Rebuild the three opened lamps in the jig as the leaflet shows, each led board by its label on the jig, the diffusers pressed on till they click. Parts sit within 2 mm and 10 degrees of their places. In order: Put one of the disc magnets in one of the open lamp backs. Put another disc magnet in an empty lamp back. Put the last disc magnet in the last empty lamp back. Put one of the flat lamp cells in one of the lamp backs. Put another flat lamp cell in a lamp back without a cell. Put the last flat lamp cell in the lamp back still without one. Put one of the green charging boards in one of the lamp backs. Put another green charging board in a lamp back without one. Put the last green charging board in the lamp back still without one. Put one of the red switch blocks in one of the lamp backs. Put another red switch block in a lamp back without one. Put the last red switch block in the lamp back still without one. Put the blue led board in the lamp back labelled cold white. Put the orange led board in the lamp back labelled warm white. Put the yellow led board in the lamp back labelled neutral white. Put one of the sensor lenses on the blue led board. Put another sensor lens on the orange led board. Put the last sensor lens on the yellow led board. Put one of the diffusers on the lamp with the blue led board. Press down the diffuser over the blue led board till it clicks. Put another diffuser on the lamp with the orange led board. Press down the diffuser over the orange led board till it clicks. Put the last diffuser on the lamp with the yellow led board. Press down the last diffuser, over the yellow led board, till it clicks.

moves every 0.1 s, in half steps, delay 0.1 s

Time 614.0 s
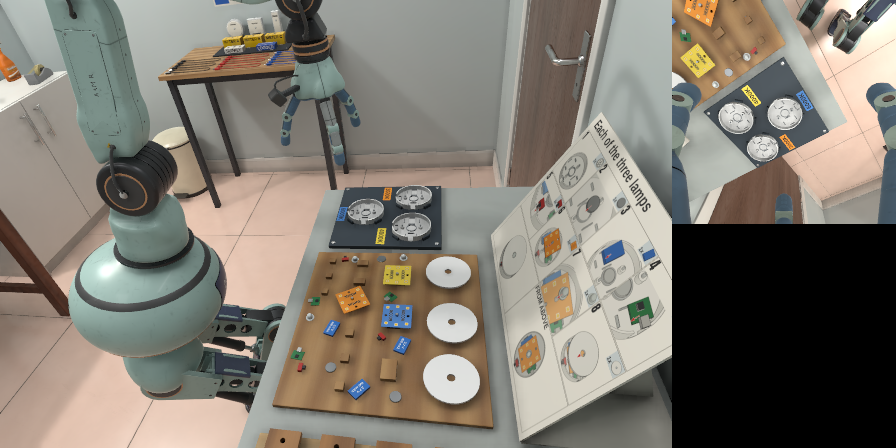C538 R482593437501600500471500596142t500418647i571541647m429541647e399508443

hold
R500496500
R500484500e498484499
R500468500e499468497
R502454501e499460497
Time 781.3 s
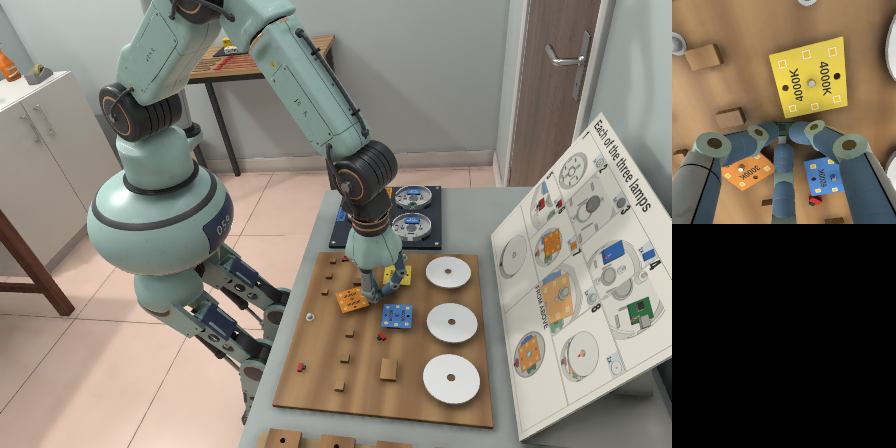C538 R498647389500600500559500419011t500486648i511507648m488507648e453521426

Rt500507496i491494494m509495494
hold
hold
R500496500
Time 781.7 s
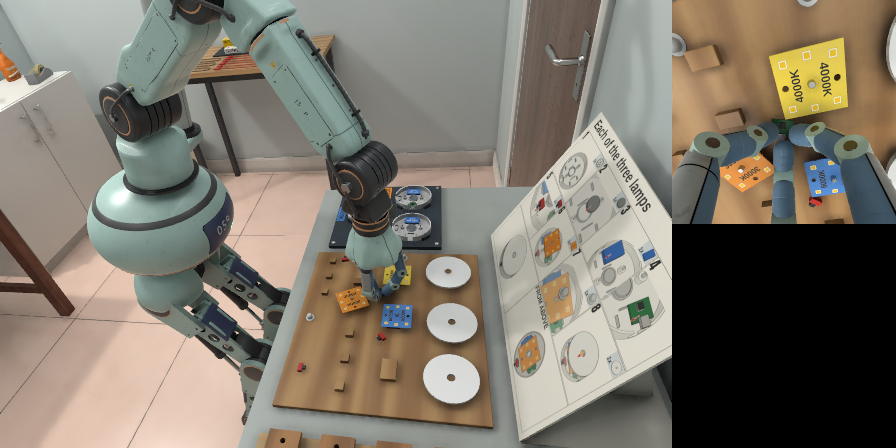C538 R498647389500600500559500419008t500486647i510508647m493504645e453521426

R499494497t500506497i494494496m504498498
R498496495t500505498i495495497m502499499
R497498490
R498502493
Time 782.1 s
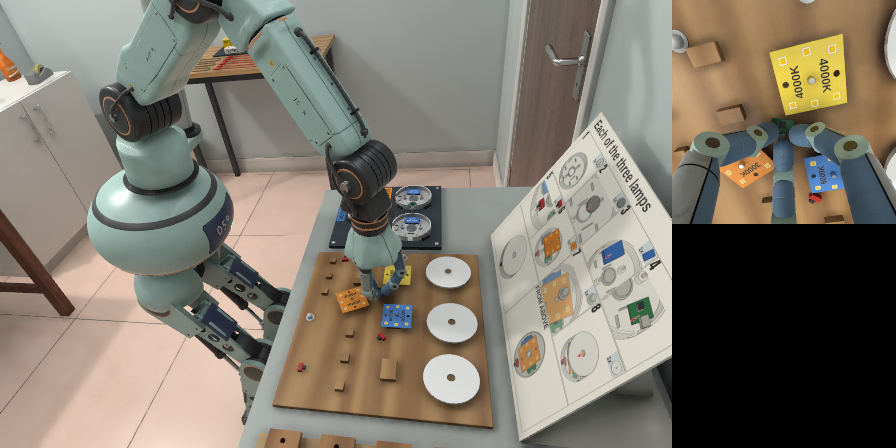C538 R498646389500600500559500419008t500486647i510508647m493504644e452521426

R499504497
hold
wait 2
Rt500502498i498497498m499501500
Rt500497499i504500499m494504501
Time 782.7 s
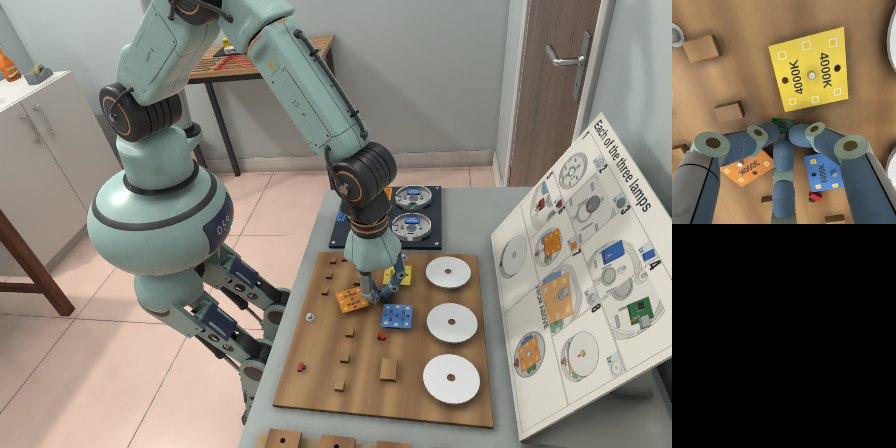C538 R498647388500600500559500419008t500486647i510508647m493504644e452521426

Rt500494500i507502500m490506502
Ri508502500
hold
hold
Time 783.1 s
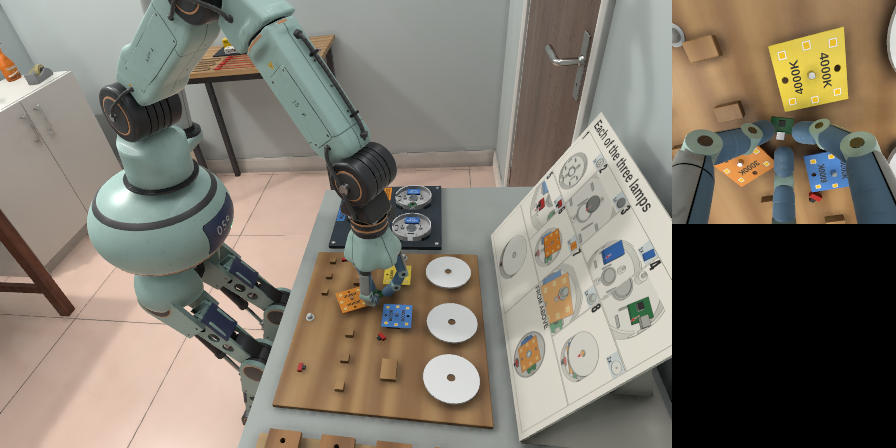C538 R498647388500600500559500419020t500481647i515509646m485509646e452521426

hold
Ri500500501
R500490500
R500480500
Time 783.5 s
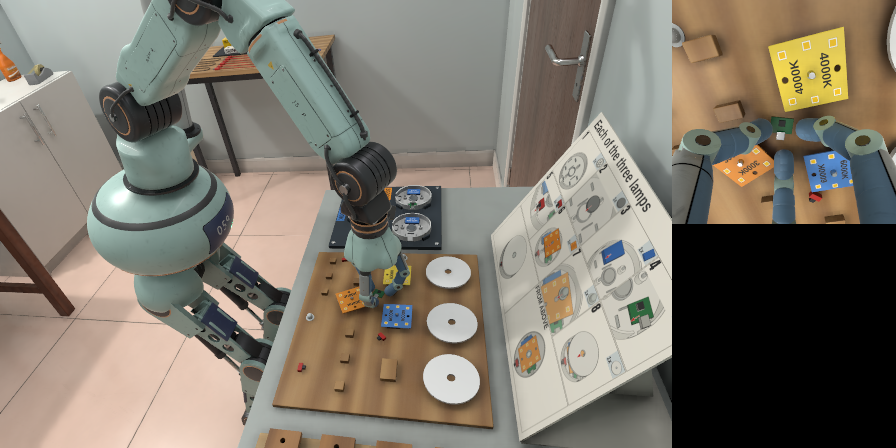C538 R498646388500600500559500419024t500480647i518510647m483510646e452521426

R500476500
R500478500
R500486500
hold
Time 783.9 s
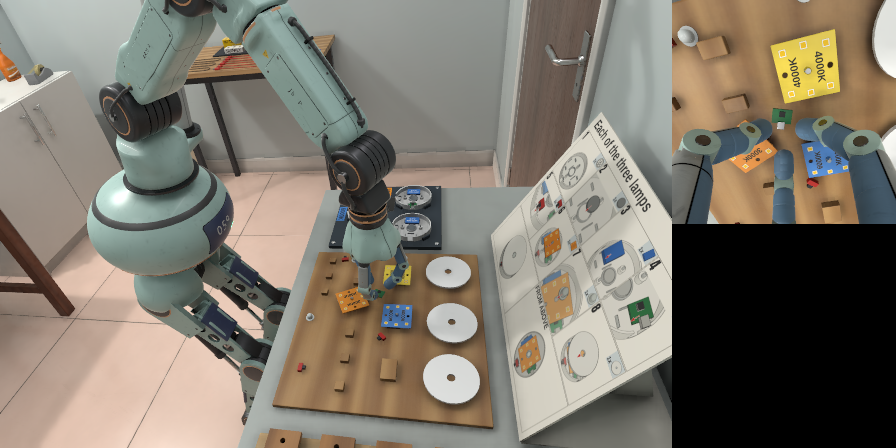C538 R498642388500600500559500419024t500480647i518510647m483510646e451518427

hold
hold
R499472502503476499500t500489500i510506500m490506500
R498448510508452497500t500477500i520512500m479512500
R495464536511440498500t500468500i528517500m471517500
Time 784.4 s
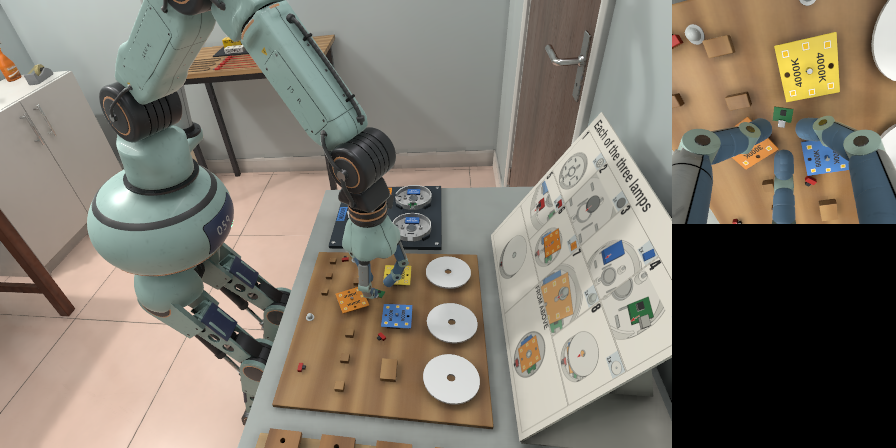C538 R498639388500600501565501424028t500477647i519511647m481511647e450517427

R492496559513436499500m478513500
R495524547513442501500
R497538518508456501500
R501528503506476500500
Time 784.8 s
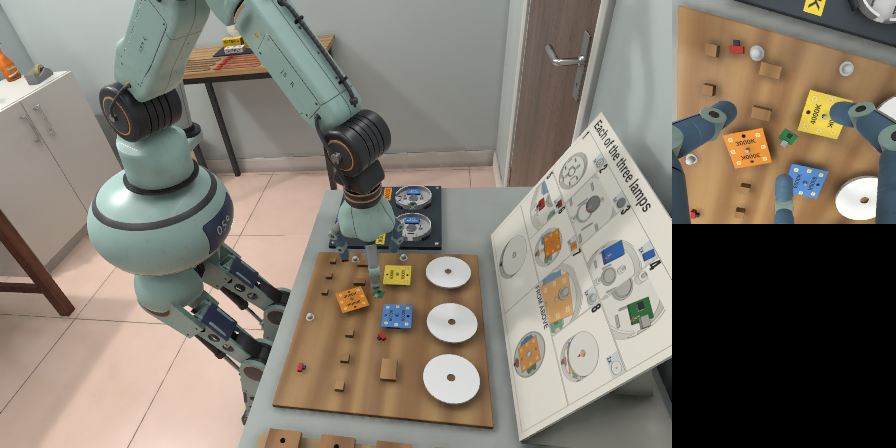C538 R496637398499600510592505460090t500447647i545527647m454527647e449514430

R500510500502492501500
hold
hold
hold
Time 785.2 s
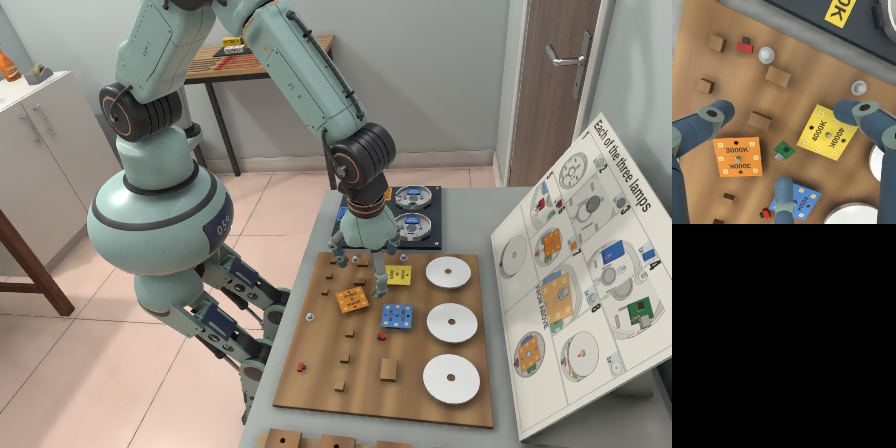C538 R496640398497599511595506471093t500446647i547528647m453527647e451517429

R500506500
R497510501
R497510503500498500500
R497510501
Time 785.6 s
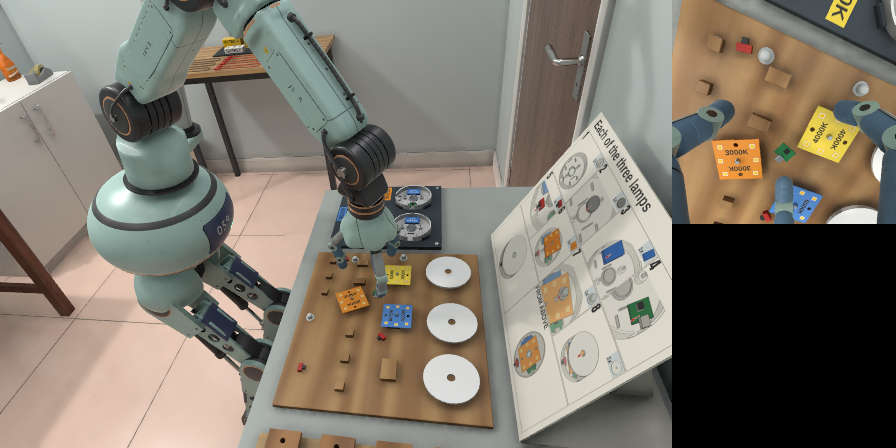C538 R496641398497599511595506470093t500446647i547528647m453527647e451517428

R500512500
R500510500
R500510500
R500508500
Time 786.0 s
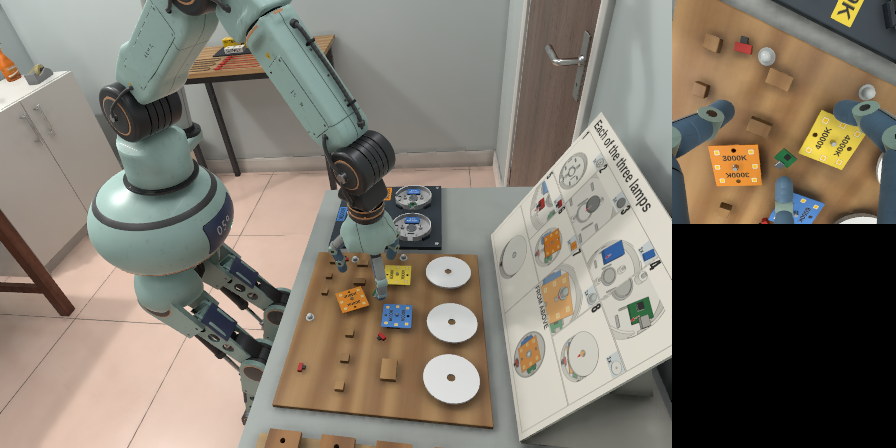C538 R496644398497599511596506471093t500446647i547528647m453527647e452518428

R500506500
R500506500
R500506500
R500506500
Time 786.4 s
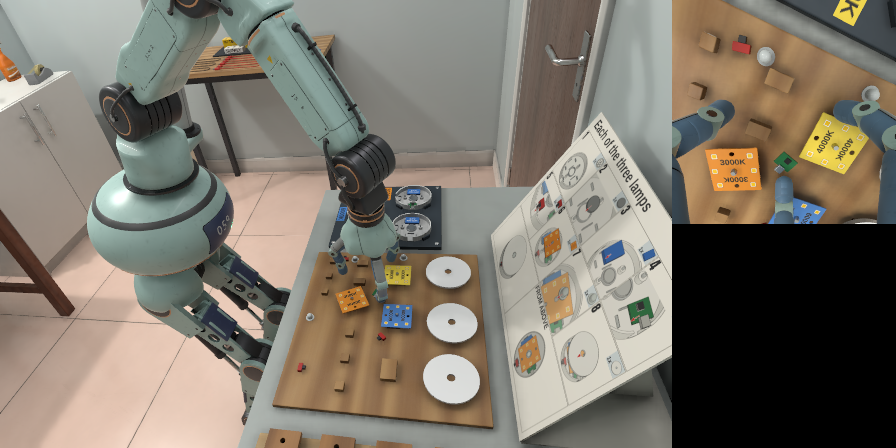C538 R496645398497599511596506471093t500446647i547528647m453527647e452519428

R500508500
R500500500
hold
hold
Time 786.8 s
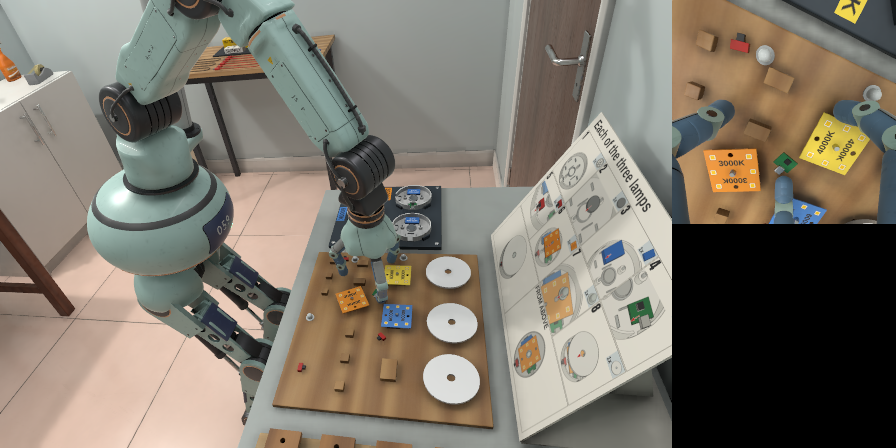C538 R496646398497599511596506471093t500446647i547528647m453527646e452519428

hold
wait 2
R499500508m499500500
R496500516
R495500519
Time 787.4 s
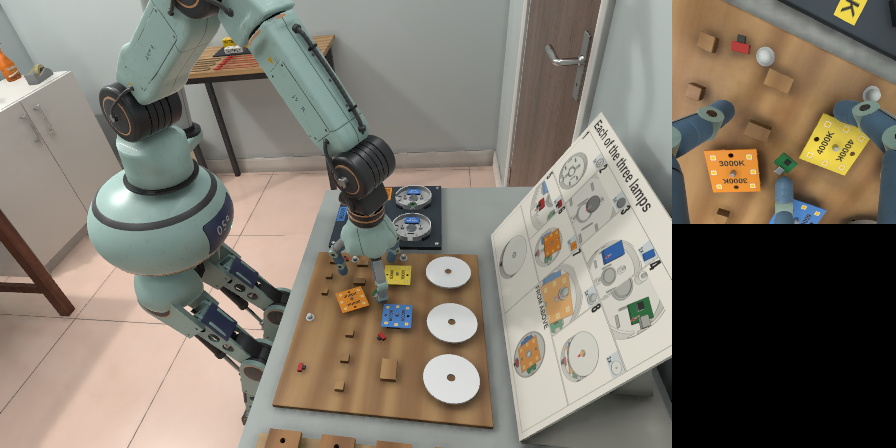C538 R496645399497599511596506471093t500446647i547528647m452528647e452519428

R497500520
R497500520m501499500
R497500520
R497500518
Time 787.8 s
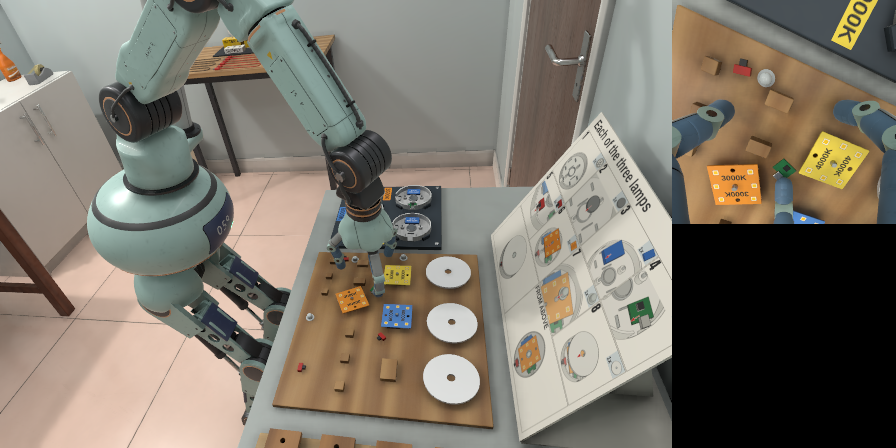C538 R495645403497599511596506471094t500446647i547528647m451528647e452517430

R495500518
R495500519
R495500519
R497500520
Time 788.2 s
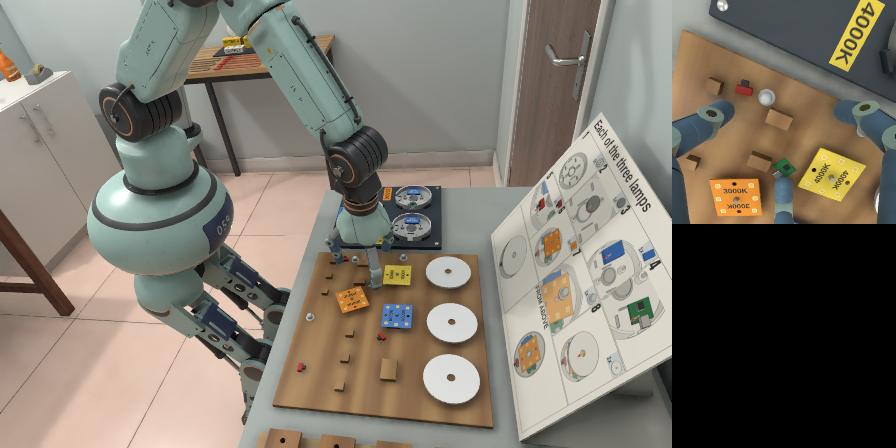C538 R494645407497599511596506471093t500446647i547528647m452527647e452516432

R497500518
R495500518
R497498514
R504488491494500498500
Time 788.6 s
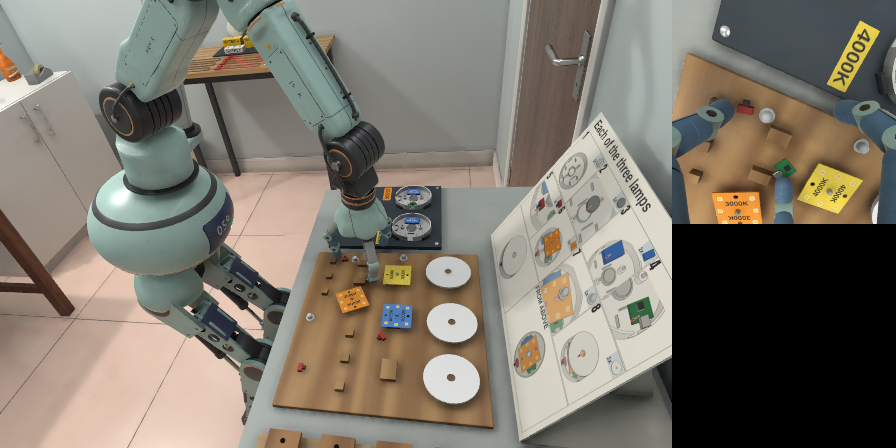C538 R493645412497599511596506471093t500446647i547528647m452527647e451515434

R508476467489500496500
R508476456486500497500
R508482458486500497500
R507492475
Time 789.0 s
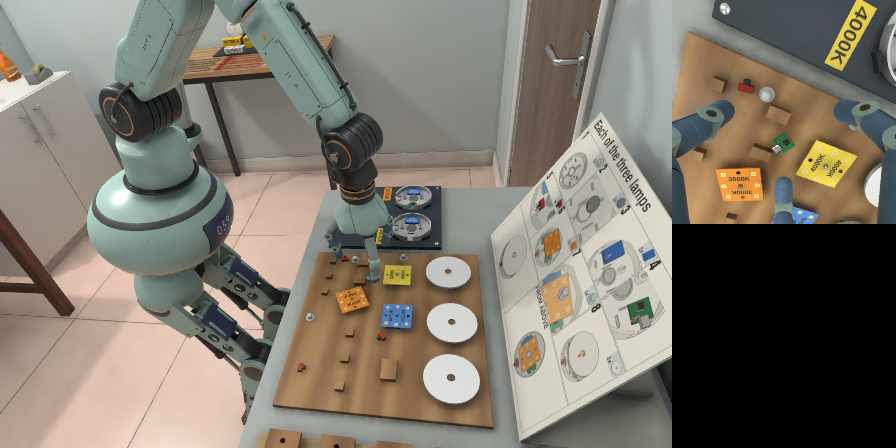C538 R494641406499600504596502471093t500446647i547528647m452527647e450512434

hold
R500500500
hold
R500500500500506500500t500505500i496497500m505497500
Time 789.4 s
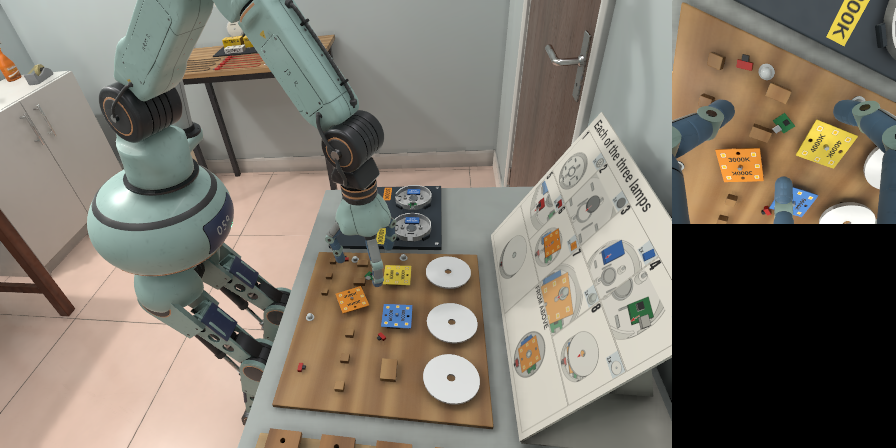C538 R495640403500600501596500471093t500446647i547528647m452527647e449512434

R501500498499532502500t500511500i491494500m511494500
R501502498499560502500t500511500i491494500
R500502500500572500500t500511500i490494500m511494500
R500502500500574500500t500512500i489494500m510494500
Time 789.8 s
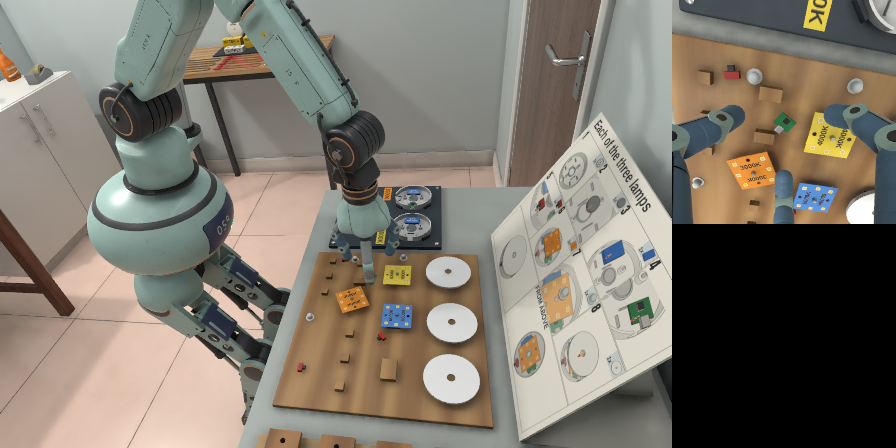C538 R495641403500600501582501443073t500456647i539522647m462522647e449512434

R501500498499572502500t500512500i489494500m510494500
R503500499499572502500t500513500i489494500m511494500
R503502499500574500500t500513500i488493500m511494500
R501502498500574500500t500513500i488493500m511494500
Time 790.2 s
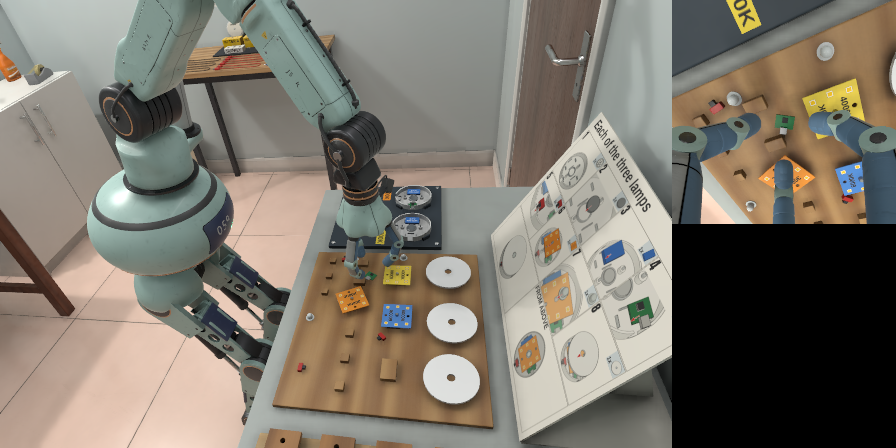C538 R496641402500600501540501408044t500471647i527515647m474515647e450513434

R501502498500576500500t500506500i490494500m510494500
R501500498497574501500t500506500i494496499m505497500
R500500500499574502500t500502499i498499499m501499499
R502502501500574500500t500507497i492496496m506496496
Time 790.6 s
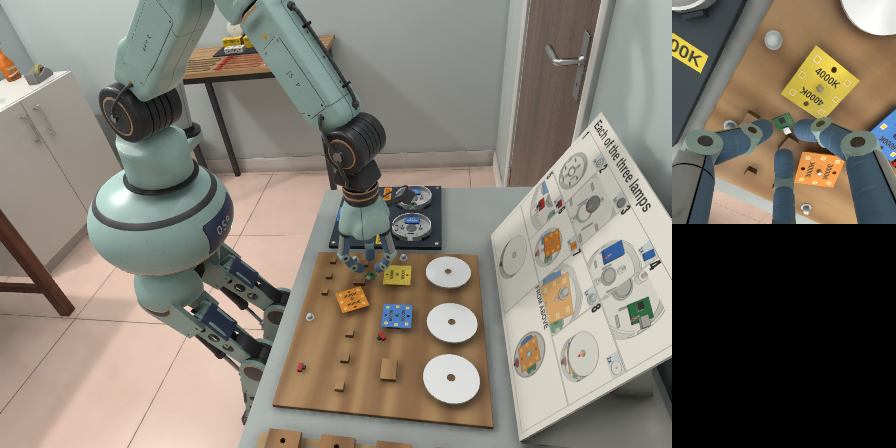C538 R496641402500600501483501401021t500482647i516509647m484509647e450513434

R501502498500574500500t500501500i499500500m502499500
R501502498500574500500
R500502500499574502500
R500502500499574502500
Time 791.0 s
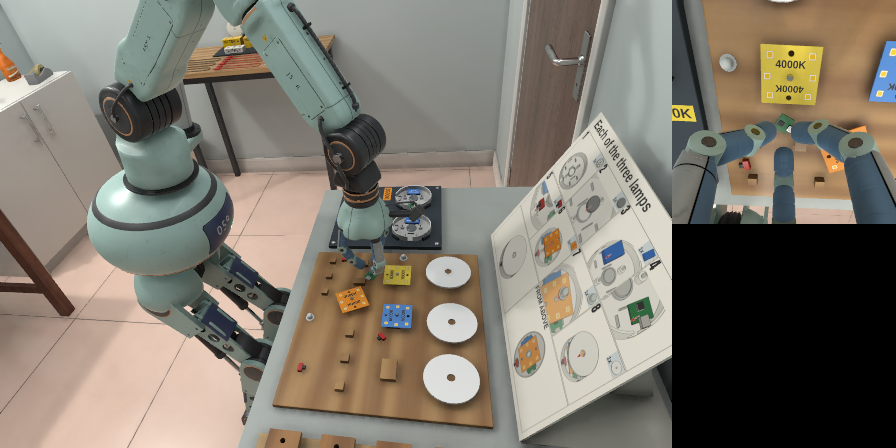C538 R496642402500600501433501426017t500483647i514508646m485508646e450513433

R502502501498574499500
R500502500498568499500
R500500500500542500500
hold
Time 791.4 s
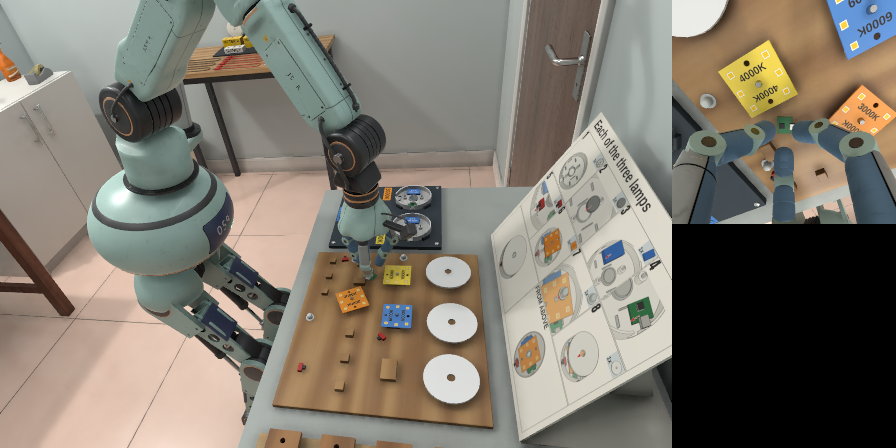C538 R496642402501600501405501468018t500483647i514509647m485508647e450513434

R500500500500502500500
hold
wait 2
R500504500499500502500
R499510502
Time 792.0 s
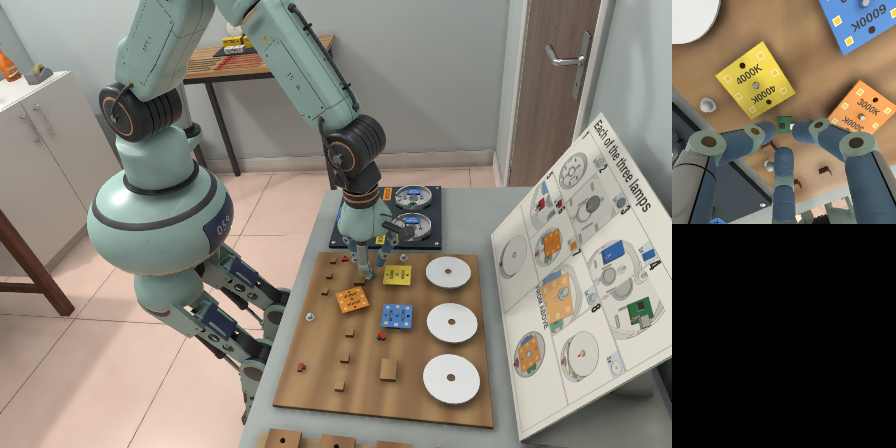C538 R496642402500600501404501471018t500483647i514509647m485508647e450513433

R499512502
R500512500
R500512500
R500510500
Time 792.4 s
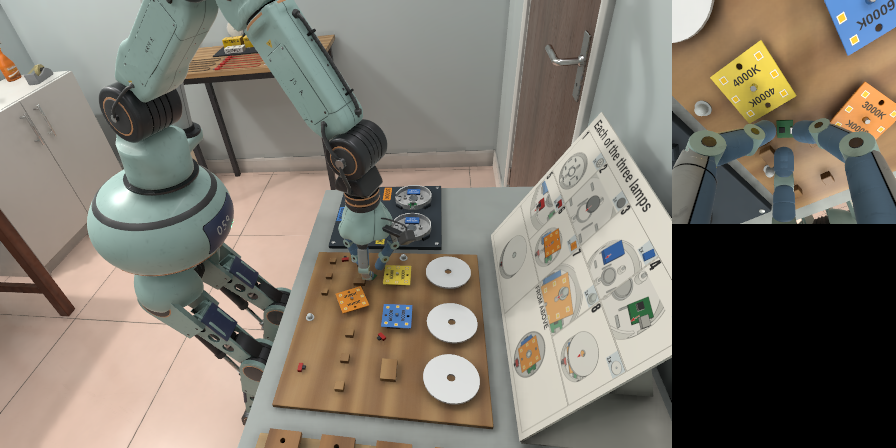C538 R496644402500600500404500471018t500483647i514509647m485508647e451515433

R500510500
R500508500
R500506500
R500506500
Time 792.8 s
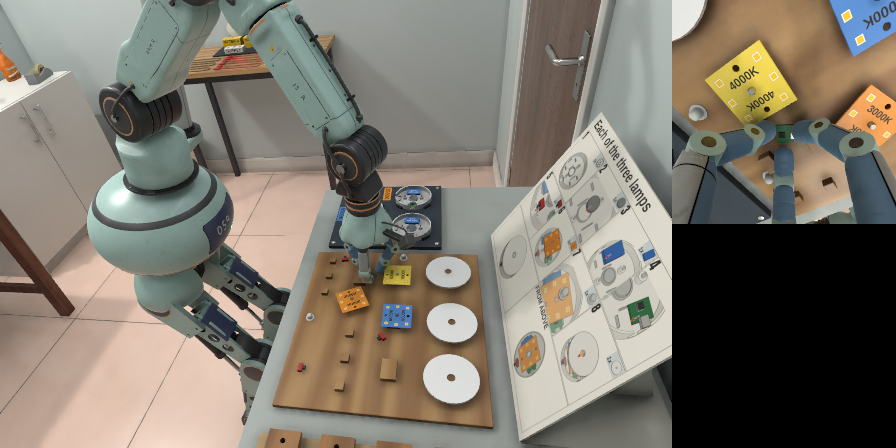C538 R496646402500600500404500471018t500483647i514509647m485508647e452516433

R500506500
R500504500
R500506500
hold
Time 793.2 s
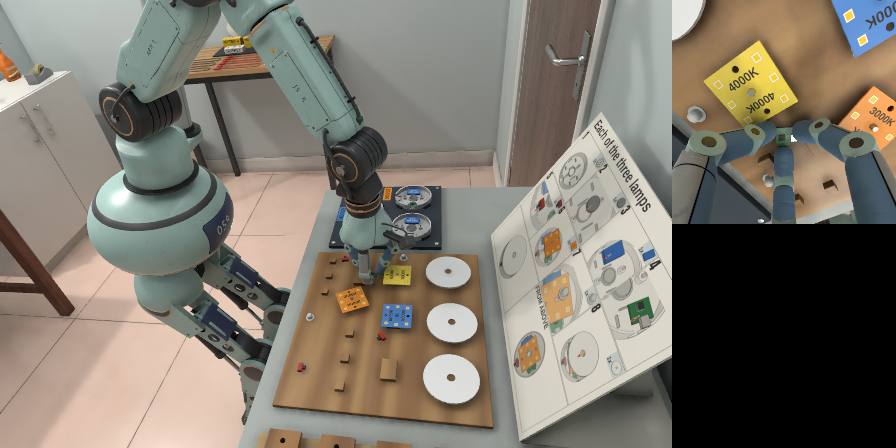C538 R496647402500600500404500471017t500484647i514509647m485508647e452516432

R500500500
Ri501499500
hold
hold
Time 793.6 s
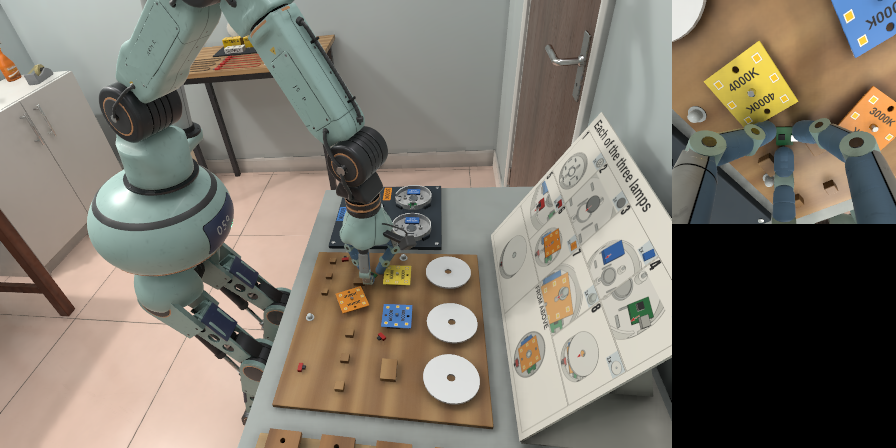C538 R496647402500600500404500471017t500483647i515508647m485509647e452516432

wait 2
Rt500505500i495498500m504497500
R498500499
Rt500506500m505497500
Rt500506500i495498500m505497500
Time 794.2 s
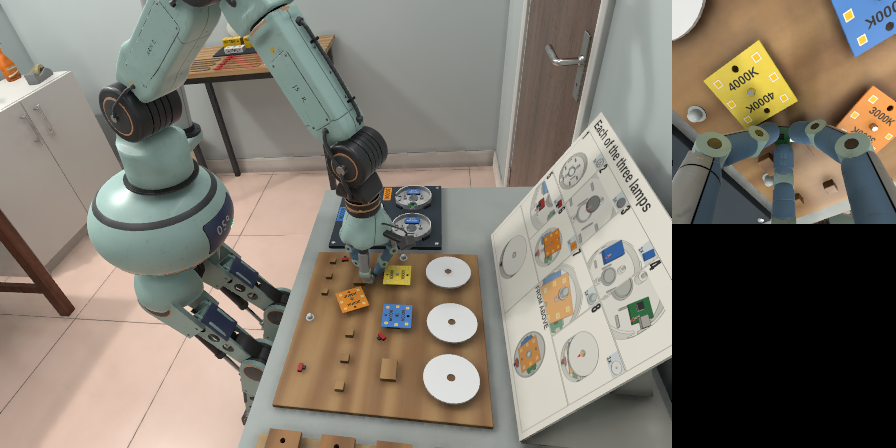C538 R496647402500600500404500471010t500487647i512506647m488506647e452516432

Rt500506500i495497500m501500500
Rt500506499i499500499
Rt500504498i495497497m506497497
Rt500506495i491495494m511494494
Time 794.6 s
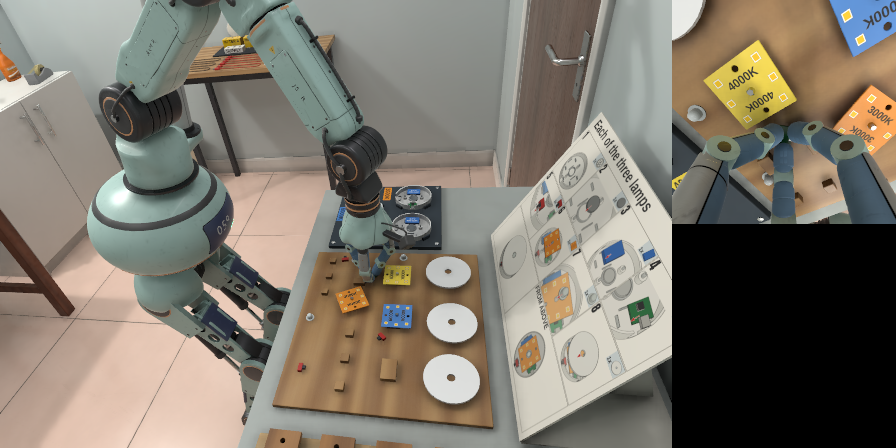C538 R496647402500600500404500471007t500491648i511507648m488507648e452516432

Rt500508495i488493493m513493493
Rm513493493
hold
hold
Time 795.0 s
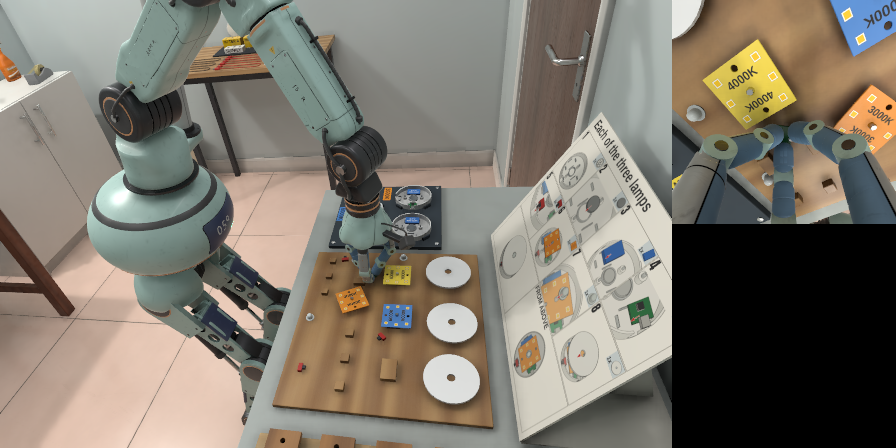C538 R496647402500600500404500471007t500491647i511506647m489506648e452516432

R500498500
R500496500
R502494501t500506497i491495495m510495495
R502492501
R501486498
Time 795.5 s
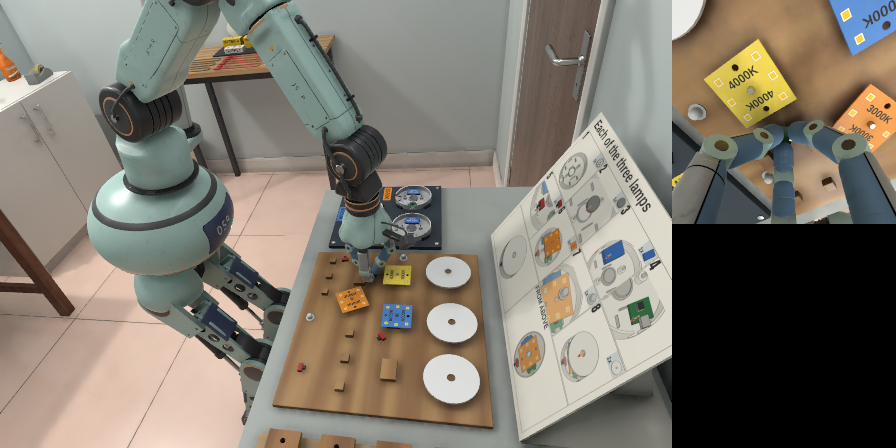C538 R496646402500600500404500471007t500491647i511506648m489506648e452516433

R501478498
R502460501500498500500
R504440506499494502500
R514414514500488500500
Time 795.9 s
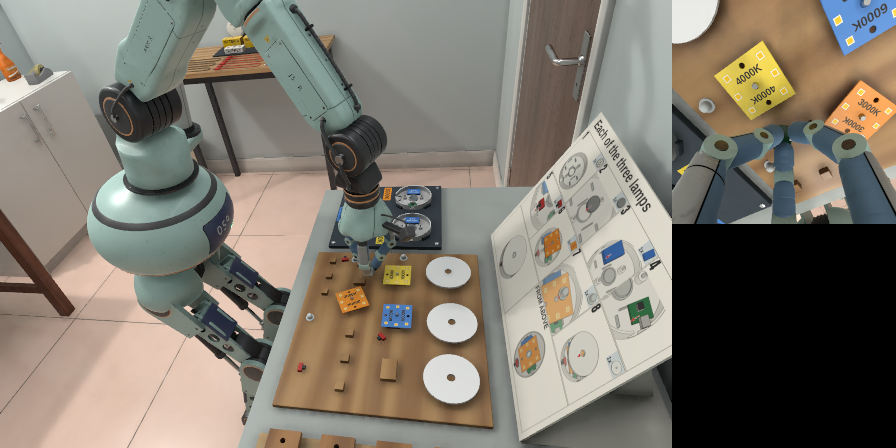C538 R496641402500600500404500471007t500491647i512506648m489506648e450513434

R524394520500482500500
R529386524500478500500t500507496i489495494m510494494
R531386527500476500500t500508496i488494494m511493494
R529396524499478502500i487494493m512493493
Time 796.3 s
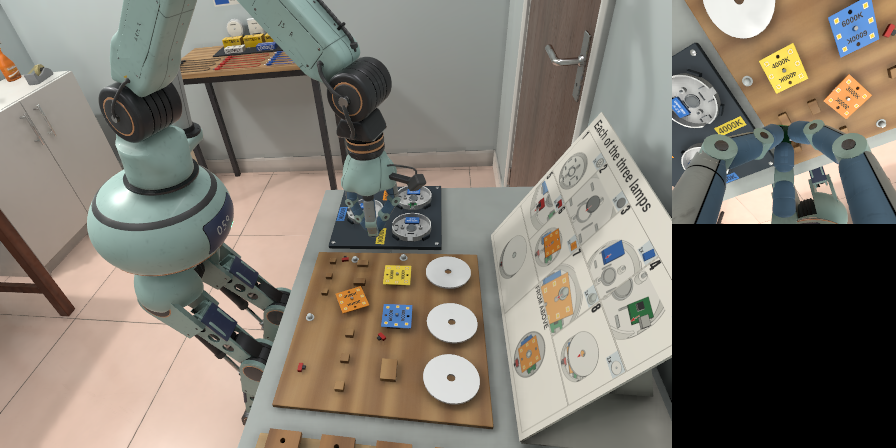C538 R501619406500600500409500459007t500491647i512506648m489506648e442503441

R526408523501480503500
R521428517502484501500
R515448512500490500500
R508474507500496500500t500507496i489494494m511494494
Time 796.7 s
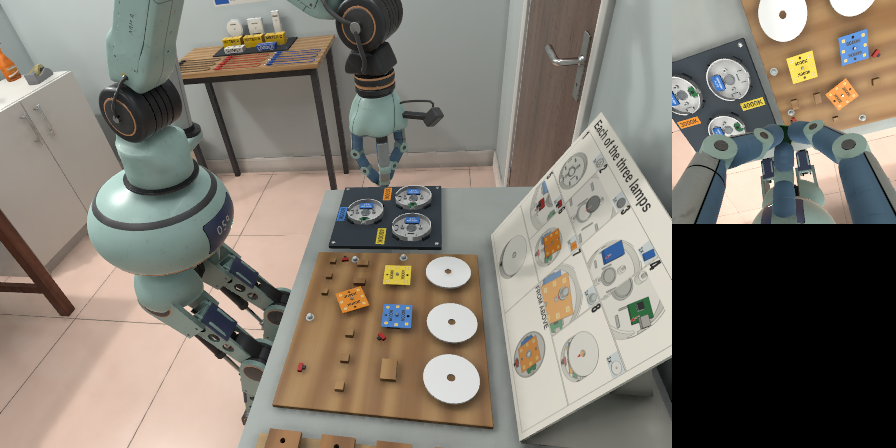C538 R506599411500600500416500445007t500491647i512506648m489506648e437498447

Rt500506497i490495495m509495495
hold
R501500498
hold
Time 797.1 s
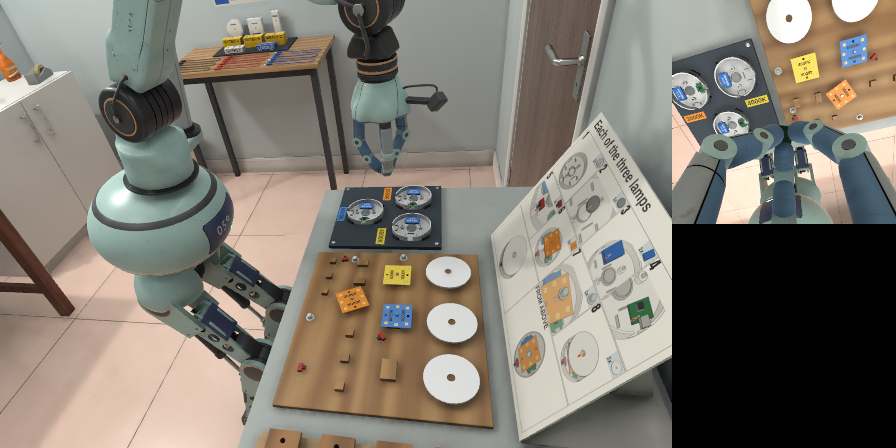C538 R507595412500600499417500444007t500491647i512506648m489506648e436498447

B499505499
B496513498
B495519497
B495518497
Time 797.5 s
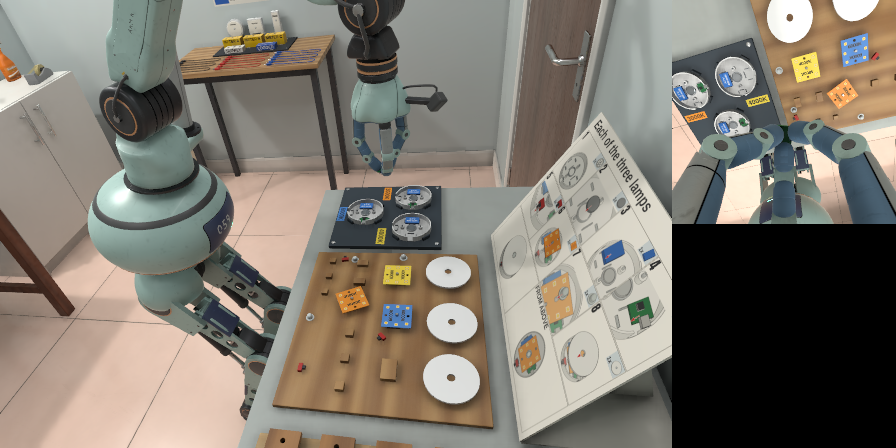C538 R507595413500600500417500444007t500491647i512506648m489506648e436498450

B497511498
hold
hold
hold
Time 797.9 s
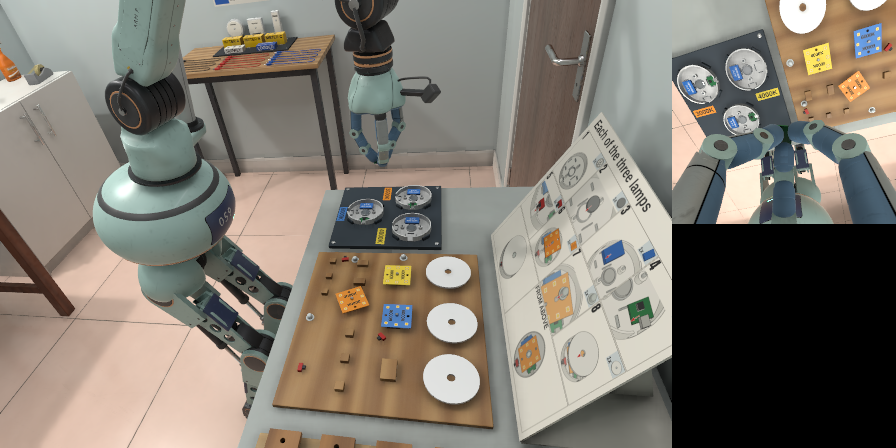C538 R506595419500600499417500445007t500491647i512506648m489506648e436498455

hold
hold
hold
hold
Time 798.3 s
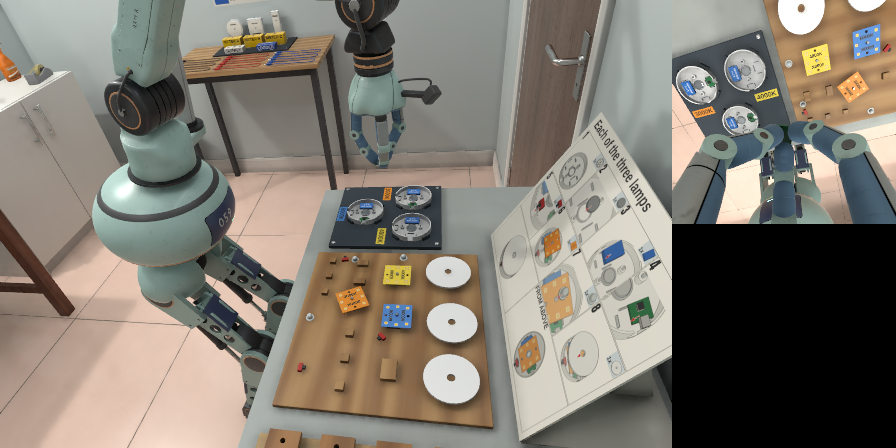C538 R506595419500600500417500445007t500491647i512506648m489506648e436498455

R505502504500498500500
R512512507500494500500
R519544512500488500500
R524578516500482500500
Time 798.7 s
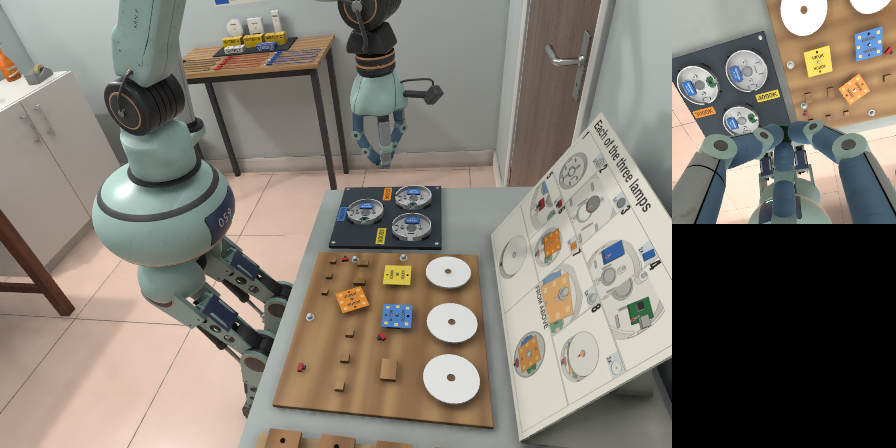C538 R507596419500600500418500443007t500491647i512506648m489506648e437498455

R528598517500478500500
R530602518501478498500
R529602520501478498500t500507497i489494494m511494494
R527598519501478498500t500508496i488494493m512493493
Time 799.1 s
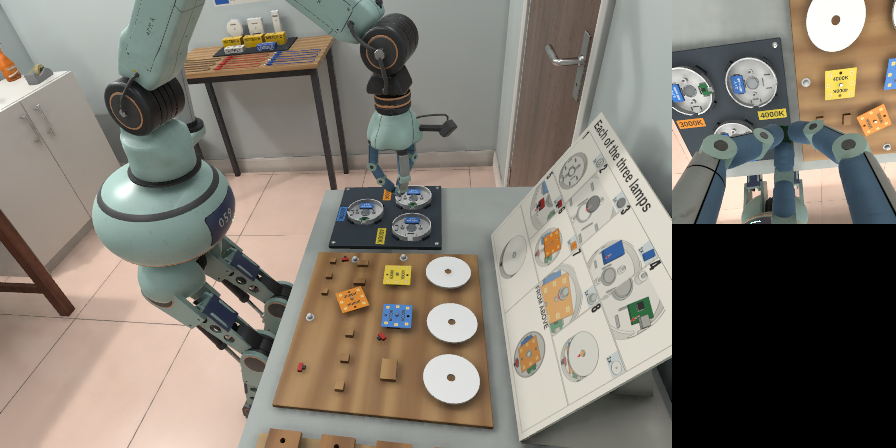C538 R513616423500600500428500431007t500491647i512506648m489506648e447506452

R523588513501482498500
R517578511500486500500
R510560506
R503544503
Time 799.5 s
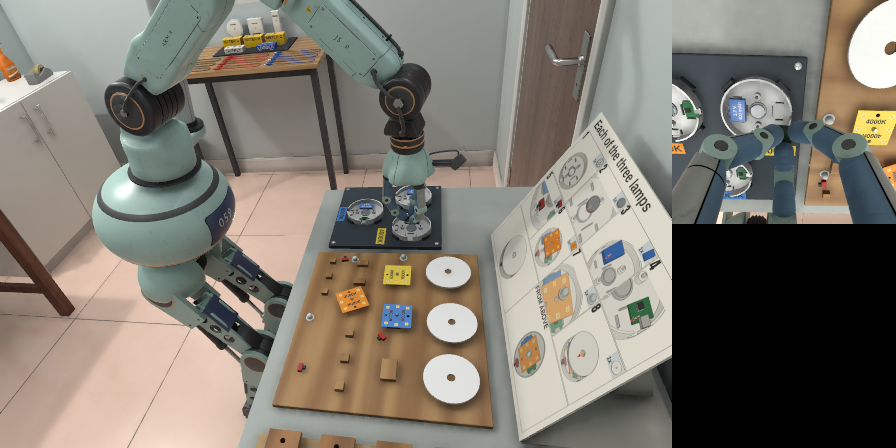C538 R518635426499600500438500422007t500491647i512506648m489506648e457517451

R500522500
hold
hold
hold
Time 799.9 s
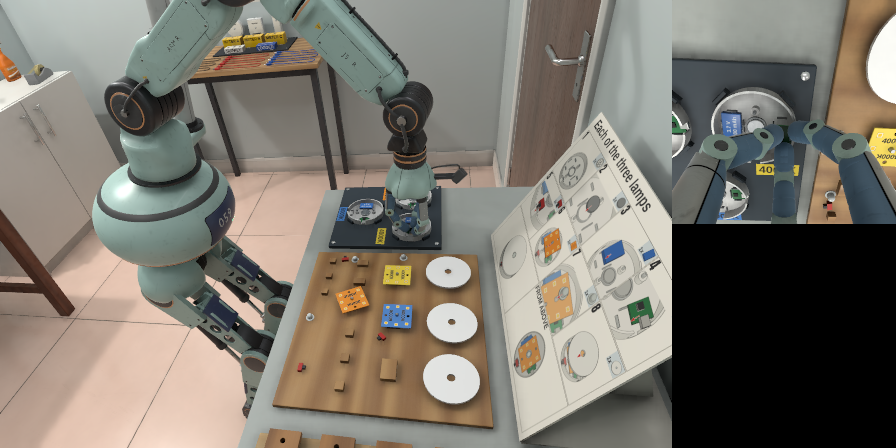C538 R519642426499600500438500421007t500491647i512506648m489506648e460521450

R499500502493498497500
R496500505479496492500
R495500509470494489500
R495500509468492490500
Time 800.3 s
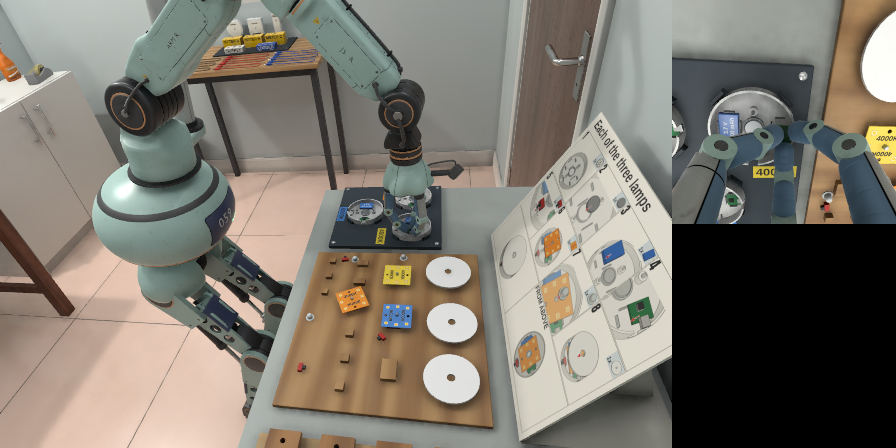C538 R518642427503599490440494420007t500491647i512506648m489506648e459519452

R496500509468492490500
R496502509468494488500
R499502508474494490500
R500502504
